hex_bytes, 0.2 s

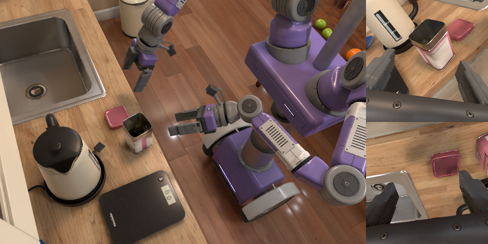R -104 770 653, -35 92 -17, 44 0 -90, 94. L 42 769 478, -92 38 -2, 21 54 82, 94. Camera 908, 7 84 53, 100 -8 0

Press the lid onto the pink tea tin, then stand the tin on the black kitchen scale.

7BF80A88E7F97B58000008008728899187D7699000
